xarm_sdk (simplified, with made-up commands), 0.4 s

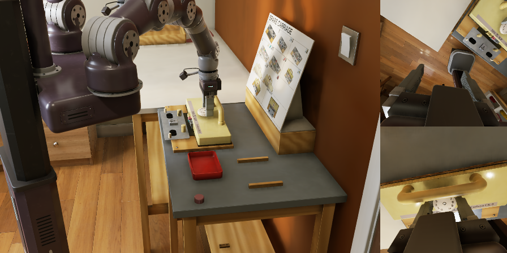R 509 88 68, 0 0 -100, -40 -92 0, 57. L 334 361 279, 0 0 -100, 0 -100 0, 94. Base. Camera -260 -1066 688, 46 77 -45, 85 -52 -1
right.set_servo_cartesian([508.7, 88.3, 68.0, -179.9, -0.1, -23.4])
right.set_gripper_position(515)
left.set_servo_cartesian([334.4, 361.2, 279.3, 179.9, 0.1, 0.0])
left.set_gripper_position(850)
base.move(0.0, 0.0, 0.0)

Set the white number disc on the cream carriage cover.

right.set_servo_cartesian([508.8, 88.3, 59.3, -179.9, -0.2, -23.4])
right.set_gripper_position(444)
left.set_servo_cartesian([334.8, 361.1, 279.1, 179.9, 0.1, 0.0])
base.move(0.1, 0.0, 0.0)
